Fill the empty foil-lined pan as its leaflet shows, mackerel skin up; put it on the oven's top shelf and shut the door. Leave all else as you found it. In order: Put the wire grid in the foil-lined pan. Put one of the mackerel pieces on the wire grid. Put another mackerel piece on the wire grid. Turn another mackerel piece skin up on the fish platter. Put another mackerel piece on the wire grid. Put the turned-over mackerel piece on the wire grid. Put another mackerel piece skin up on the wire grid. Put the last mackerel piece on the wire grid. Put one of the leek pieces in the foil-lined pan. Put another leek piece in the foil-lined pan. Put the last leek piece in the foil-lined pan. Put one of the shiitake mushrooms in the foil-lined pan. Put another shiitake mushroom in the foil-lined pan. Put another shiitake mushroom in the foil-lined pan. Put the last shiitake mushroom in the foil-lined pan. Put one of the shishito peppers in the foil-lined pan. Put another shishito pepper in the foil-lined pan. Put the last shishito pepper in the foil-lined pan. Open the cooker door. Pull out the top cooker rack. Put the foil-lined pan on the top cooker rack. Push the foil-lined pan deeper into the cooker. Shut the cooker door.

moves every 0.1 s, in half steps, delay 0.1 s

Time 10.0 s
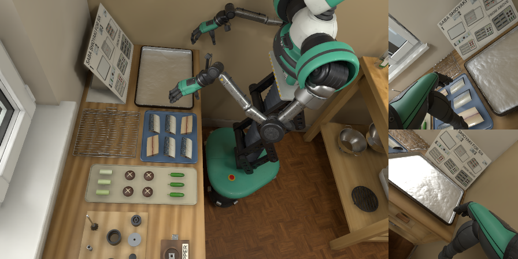C557 R544767565501600500400501494096t515488623i521606624m504606625r487607622l472604602e652725568 L519753457500600500600500505096t515512623i521394624m504394625r487393622l472396602e608734410

hold
B500504500
B500513499
B501525497
B501537496
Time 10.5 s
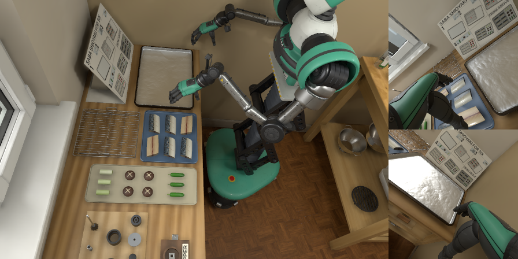C557 R544768563501600499400501495096t515488623i521606624m504606625r487607622l472604602e652725566 L519752455500600499600500505096t515512623i521394624m504394625r487393622l472396602e608734408

B501547495
B501553495
B502554495
B502552495
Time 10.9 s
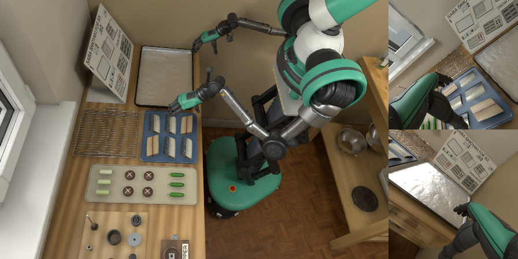C557 R546767543501600500400501496096t515488623i521606624m504606625r487607622l472604602e653725548 L519753436500600500600500504096t515512623i521394624m504394625r487393622l472396602e608734391

B502547495
B501538496
B500526497
B500513499
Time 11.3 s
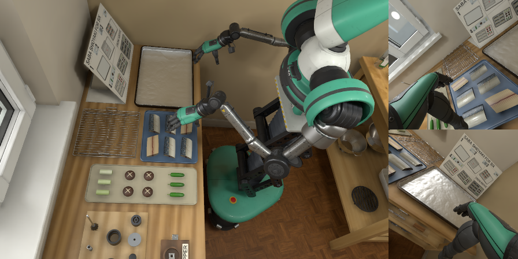C557 R547767526501600500400501497096t515488623i521606624m504606625r487607622l472604602e655725529 L519753419500600500600500502096t515512623i521394624m504394625r487393622l472396602e607734372

hold
hold
hold
hold
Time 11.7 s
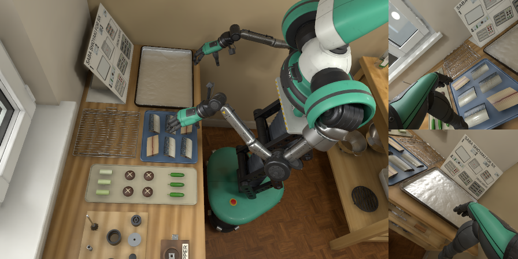C557 R547768526501600499400501497096t515488623i521606624m504606625r487607622l472604602e655725525 L519753419500600500600500502096t515512623i521394624m504394625r487393622l472396602e607734369

hold
hold
hold
hold
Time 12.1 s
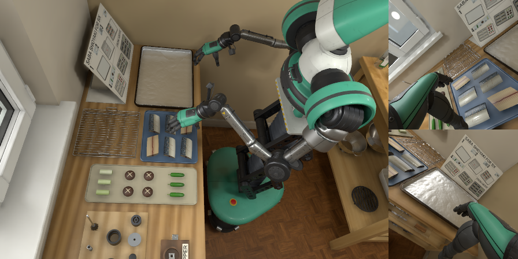C557 R547767525501600500400501497096t515488623i521606624m504606625r487607622l472604602e655725525 L519753417500600500600500502096t515512623i521394624m504394625r487393622l472396602e607734369

hold
hold
hold
Li501500500r500505501
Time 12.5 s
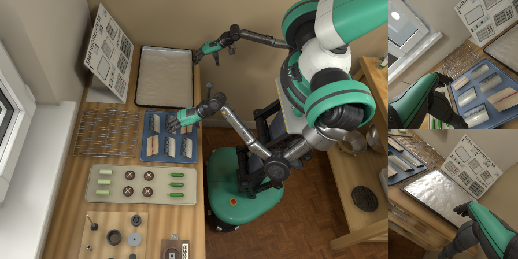C557 R547767526501600500400501497096t515488623i521606624m504606625r487607622l472604602e655725525 L519753418500600500600500502096t515512623i521394624m504394625r487393622l472396602e607734369

Lm501500500r500528499l501515506
Li502500500m502500500r501560478l505546502
Lr502557452l507562477
Lr505531448l505545454
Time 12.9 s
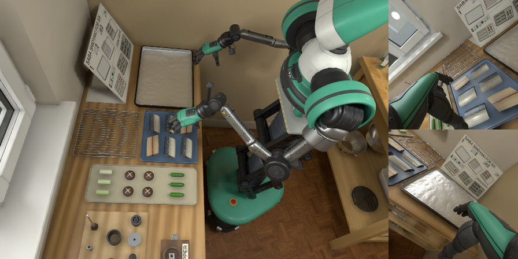C557 R547767525501600500400501497096t515488623i521606624m504606625r487607622l472604602e655725525 L519753418500600500600500502096t515512623i523395624m505394625r486443610l474431608e607734369

Ll503516459
Lr500500490l501501482
Lr500500498l501499495
hold
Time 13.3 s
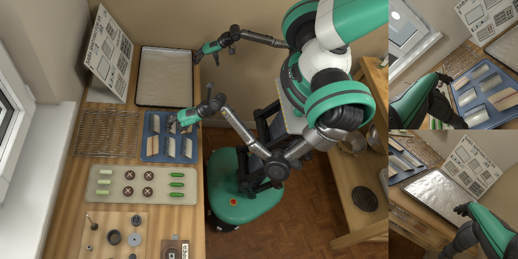C557 R547767525501600500400501497096t515488623i521606624m504606625r487607622l472604602e655725525 L519753418500600500600500502096t515512623i523394624m506394625r490460567l479461562e607734369

Ri501500500r500495501 Ll500499497
Rm501500500r500472499l501485506 Ll500500498
Ri502500500m502500500r501440477l505454502
Rr502443452l507438477
Rr505469449l506455454
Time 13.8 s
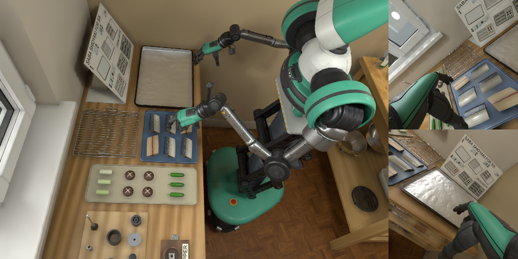C557 R547767525501600500400501497096t515488623i523605624m505606625r485556609l472569608e655725525 L519753418500600500600500502096t515512623i523394624m506394625r490460566l478461560e607734369

Rr502493473l504484459
Rr500500492
Rr500501496l501500495
R497498497502498501500t500504501i500493501m500496500l501500498 L498498499500502500500t500496501i500507501m500504500
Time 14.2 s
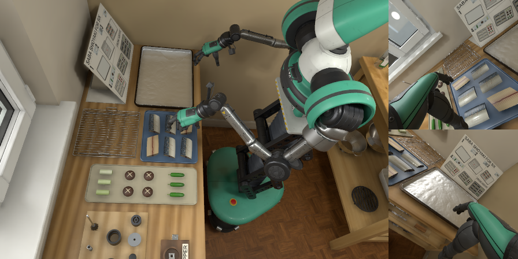C557 R547767525501600500400501497096t515488623i523606624m506606625r490540569l478539562e655725525 L519753418500600500600500502096t515512623i523394624m506394625r490460566l478461560e607734369

R489492491503494503500t500510501i500487501m500490500 L493494496497506503500t500490501i500513501m500510500
R475482480506488505500t500511501i501486500m500488500 L484486494495512506500t500489501i501514500m500512500
R460470464508478509500t500513500i501489500m500488500 L474478491491522508500t500487500i501511500m500512500
R447460454511472512500t500512500i500488500m500488500 L466472488488528511500t500488500i500512500m500512500
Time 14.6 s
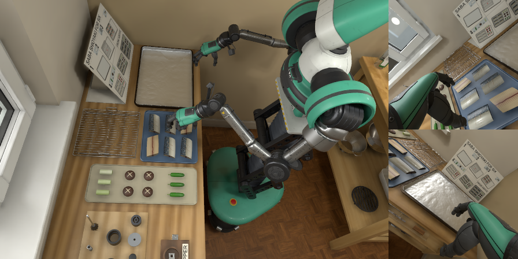C557 R544765523498600502400498491079t515499624i524591625m506595625r490541566l479539560e653725526 L517751417497600497600503496079t515501624i524409625m506405625r490460566l478461560e606733368

R440456448513468513500t500512500i500487500m500488500 L462466484487532513500t500488500i500513500m500512500
R437454448513468513500t500513500i500488500m501488500 L462466484487532513500t500487500i500512500m500512500
R437454448511468515500t500511500i500488500m501488500 L460466483486532514500t500489500i500512500m500512500
R438454446513466516500t500510500i500489500m500488500 L460466485486534514500t500490500i500511500m501512500
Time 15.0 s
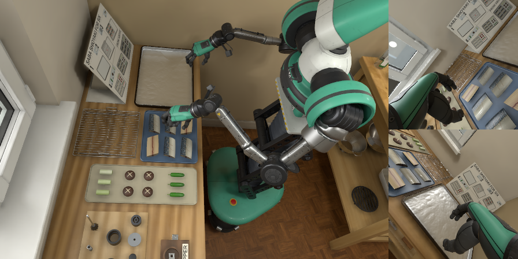C557 R533757514489599509404492472052t515512624i524577625m506582625r490541566l479539560e642726531 L510745414489599490597509476052t515488624i524423625m506419625r490460566l478461560e600730362

R438454446513466516500t500509500i500495500m500489500 L460466485487534513500t500491500i500505500m501511500
R438454446513466516500t500508500i500497500m500495500 L462466484487534513500t500492500i500503500m500505500
R438456449511468515500t500503500m500496500 L460466483489532514500t500497500m500504500
R440456448511466515500m500499500e428494500 L460466483487532515500m500501500
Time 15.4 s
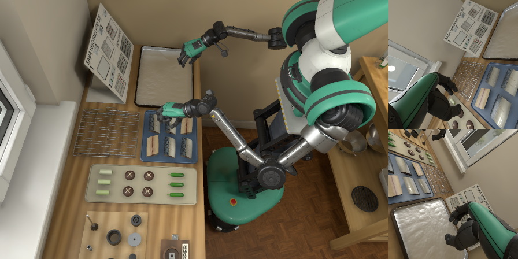C557 R518747502475596515417486447028t515525624i524567625m507568625r490541566l479539560e628725535 L500737411475595484586514450028t515475624i524433625m506432625r490460566l478461560e595725357

R438454446511466515500t500505499i499496499m500496499r500500499l500500499 L460466483487532515500t500495499i499504499m500504499r500500499
R438454446513466516500t500501500i500499500m500499500r500499500 L462466484486534514500t500499500i500501500m500501500
R438454449513468516500t500504499i500498499m500498499 L462466484487534513500t500496499i500502499m500502499
R438456449511468515500t500499500i500502500m500501500 L462466484487534513500t500501500i500498500m500499500
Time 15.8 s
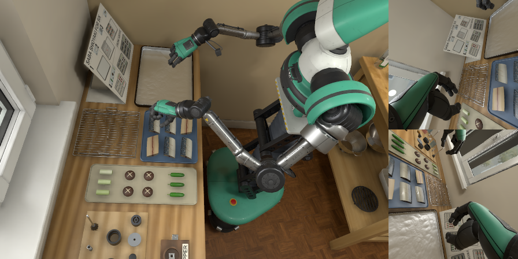C557 R505738491462591516433485427023t515527624i523565625m506565625r490540566l479539559e612723535 L492730407462591482570516430023t515473624i523435625m506435625r490460566l479461559e590719352

R437456448511466515500 L461468481487532513500
R437454448513466516500t500499501r500501500 L461468481487532513500t500501501
R438454449513466516500 L461468481487534513500
R438454449511466515500 L461466481486534514500
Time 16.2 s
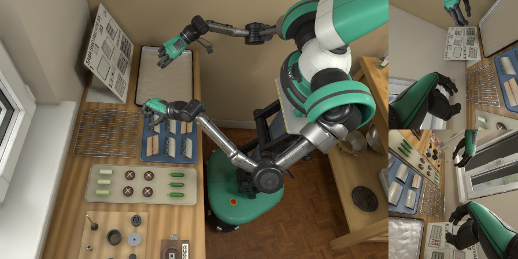C557 R491729481449585514453487413024t515527624i523566625m506566625r490540566l479539559e597719532 L483724404450585484550514415024t515473624i523434625m506434625r490460566l479461559e585712348

R438456449511466515500 L461466481487534515500
R435456449511468515500 L461466481487532515500
R437456451513468516500 L460466480487532513500
R438454449513466516500 L460468483487532513500
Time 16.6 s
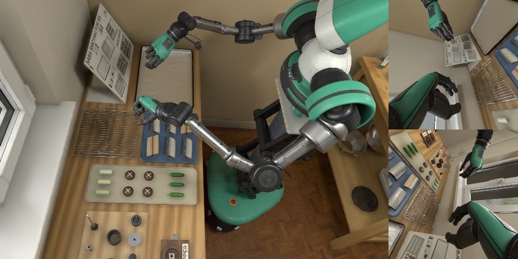C557 R478720471439579508476492403024t515527625i523566625m506566625r490540566l479539559e583712525 L475717400438578489528509404024t515473625i523434625m506434625r490460566l479461559e580706346

R441456452511468515500 L463468482487532513500
R448460457510472513500 L466472485487528513500
R461472468508480509500 L476478488490522510500
R477482481505486507500 L487486494495514506500
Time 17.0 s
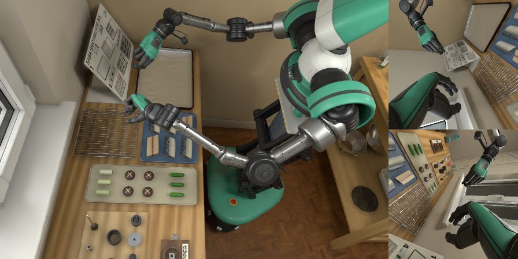C557 R466711461431572501498499400024t515527625i523566625m506566625r490540566l479539559e570704516 L467711397431572497506501400024t515473625i523434625m506434625r490460566l479461559e575699348

R491492492 L494492498
hold
hold
hold
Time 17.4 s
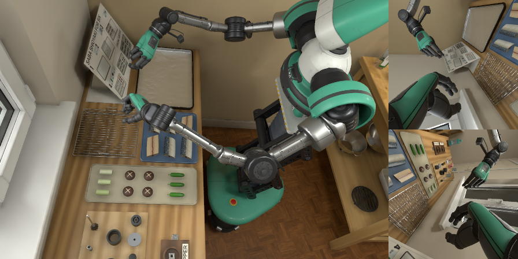C557 R464710459429571499502500400024t515527625i523566625m506566625r490540566l479539559e568701513 L465709397429571499502500400024t515473625i523434625m506434625r490460566l479461559e573697349

L501502498
R500508500e501512496 L501508498e500508500
R500518500e499522494 L500518500e499520502
R500530500e500534497 L500530500e497534503
R500538500e499542502 L500540500e497546503
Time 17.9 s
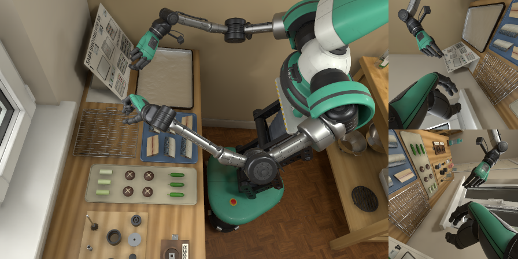C557 R464711459429571499502500400024t515527625i523566625m506566625r490540566l479539559e568703512 L465711397429571499502500400024t515473625i523434625m506434625r490460566l479461559e573699349

R500546500e499548502 L500548500e497552503
R500552500e499552502 L499552502e497554503
R500548500e497550503 L500548500e497552500
R500546500e497548503 L500544500498500499500e496550499
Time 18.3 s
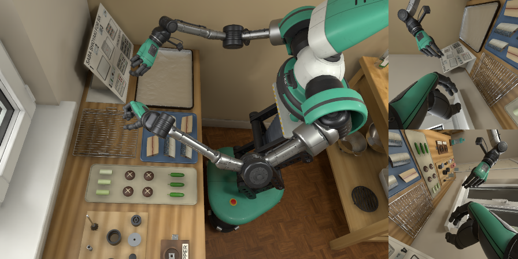C557 R464721459429571499502500400024t515527625i523566625m506566625r490540566l479539559e568712512 L465721397429571499502500400024t515473625i523434625m506434625r490460566l479461559e573709350

R500542500e495548503 L501542498e496548499
R500542500e496548502 L500542500e496550499
R500544500e495548503 L500546500e497550497
R500542500e495548503 L500542500e495548496
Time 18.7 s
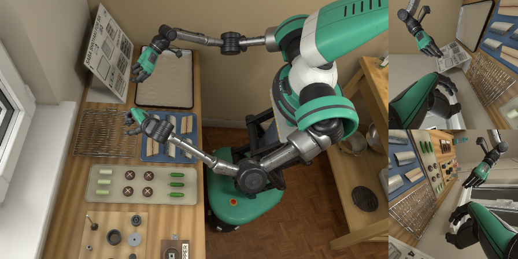C557 R464731459429571499502500400024t515527625i523566625m506566625r490540566l479539559e567722513 L465730397430571498502500400024t515473625i523434625m506434625r490460566l479461559e572719350

R500544500e495548503 L500542500e497550495
R502542501e495548503 L500542500e495550496
R502542501e493548505 L500542500e495550496
R500542500498500499500e493548505 L500542500e495550496
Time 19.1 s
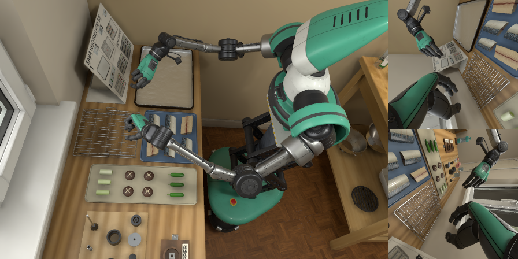C557 R464740459430571499502500400024t515527625i523566625m506566625r490540566l479539559e566732514 L465740397430571498502500400024t515473625i523434625m506434625r490460566l479461559e572730349

R500542500e493548505 L500542500e494550495
R500542500e493548505 L500544500e494550495
R500540500e493548505 L500540500e494550495
R500542500e493548505 L500542500e494550495
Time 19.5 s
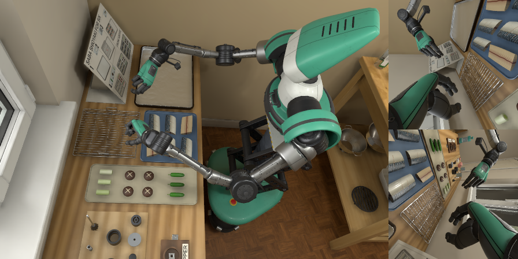C557 R464749459430571498502499400024t515527625i523566625m506566625r490540566l479539559e565742515 L465749397430571498502499400024t515473625i523434625m506434625r490460566l479461559e571740348

R500540500e492548506 L500540500e494550495
R500540500e492548506 L500540500e494550492
R500540500e492550506 L502540501e494550492
R502542501e492550506 L502542501e494552492
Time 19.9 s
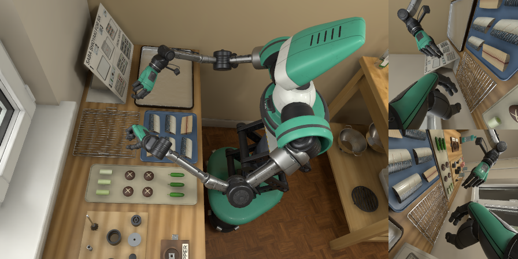C557 R464757459430571498502499400024t515527625i523566625m506566625r490540566l479539559e564752516 L465757397430571498502500400024t515473625i523434625m506434625r490460566l479461559e570750347

R502540501e491550508 L500540500e492552494
R500538500e490550510 L500538500e491552492
R501532498e488550508 L500530500e489550491
R503524500502500501500e488542508 L500522500e489544491
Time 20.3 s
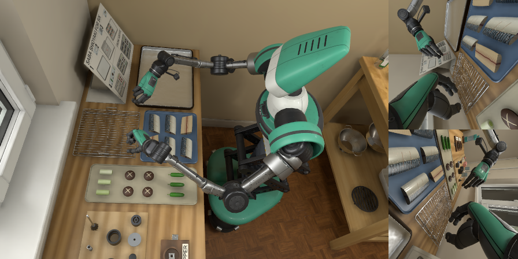C557 R464765459430571498502499400024t515527625i523566625m506566625r490540566l479539559e562763518 L465765397430571498502500400024t515473625i523434625m506434625r490460566l479461559e568761345

Re491526508 L502510501e492528494
L503500500502500501500
hold
hold
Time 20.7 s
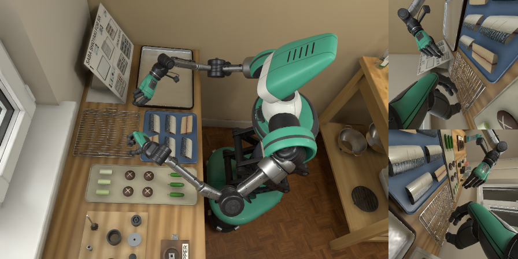C557 R464768459429571499502500400024t515527625i523566625m506566625r490540566l479539559e560769520 L465768397430571498502500400024t515473625i523434625m506434625r490460566l479461559e566767344

hold
hold
R474506500 L476508501
R449510499 L450512501
